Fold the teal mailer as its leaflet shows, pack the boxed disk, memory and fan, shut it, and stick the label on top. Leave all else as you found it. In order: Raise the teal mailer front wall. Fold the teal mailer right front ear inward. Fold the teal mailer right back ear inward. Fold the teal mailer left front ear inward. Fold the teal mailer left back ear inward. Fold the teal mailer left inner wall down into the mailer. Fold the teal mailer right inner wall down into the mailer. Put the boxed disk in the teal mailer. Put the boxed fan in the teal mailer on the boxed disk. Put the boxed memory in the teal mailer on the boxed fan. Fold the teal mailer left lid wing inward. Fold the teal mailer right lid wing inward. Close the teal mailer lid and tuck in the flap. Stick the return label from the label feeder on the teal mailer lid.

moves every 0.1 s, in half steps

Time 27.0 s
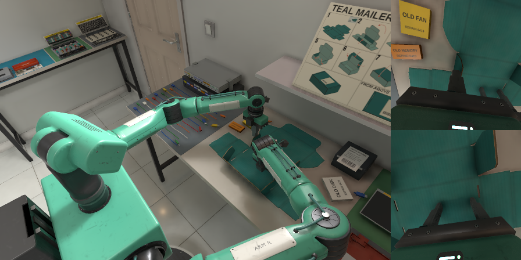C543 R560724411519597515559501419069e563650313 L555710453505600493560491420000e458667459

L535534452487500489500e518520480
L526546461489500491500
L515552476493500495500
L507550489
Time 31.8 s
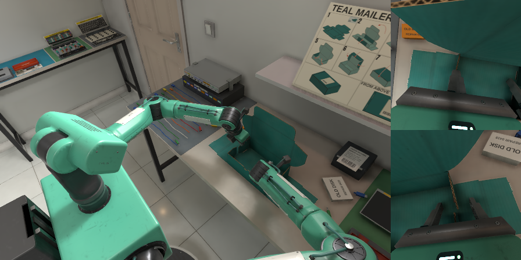C543 R569723399548580536560500420056e567648294 L537710443528594521559500420000e437671472

R500500500500500500460
R500500500500500500460
R500500500500500500472
hold
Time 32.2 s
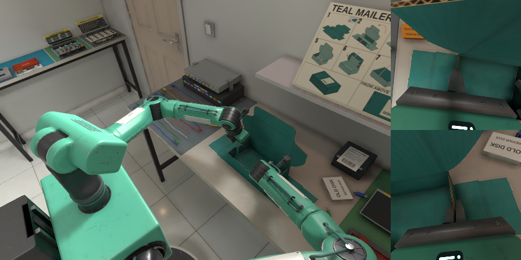C543 R569722399548580536560501420003e567648294 L537710443528594521559500420000e437671472

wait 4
L500508502
R500508498 L496490500496500504500
R500512498 L486474504493500509500
R500514498 L459478533490500515500
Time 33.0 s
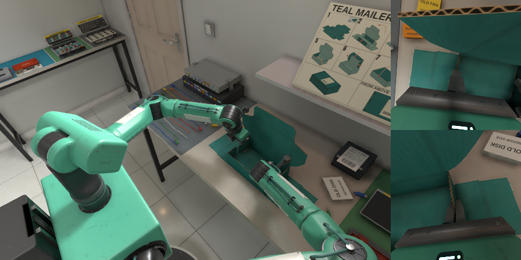C543 R569722399547580537560501420003e567648294 L536708443525595519559500420000e438669472

L431500566486498520500
L413516588483498524500e427496530
L411520590481500524500
L417524584482500522500
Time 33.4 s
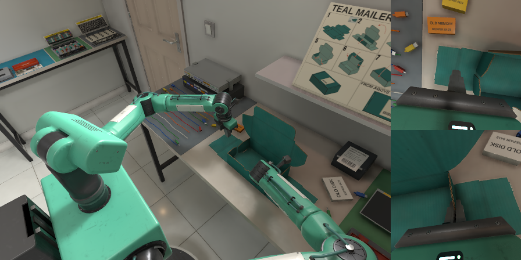C543 R569722399547580537560501420003e567648294 L520709459510599508560500420000e424668478

L424534575486500520500
L444552556492500515500
L467568534
L485562514
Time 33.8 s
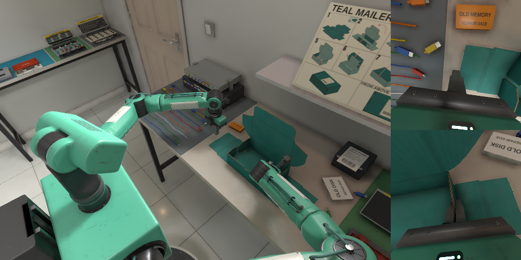C543 R569722399547580537560501420003e567648294 L508718471500600500560500420000e415672479

L496542502
L507520489
L514510480500500500500e518500496
L514504480
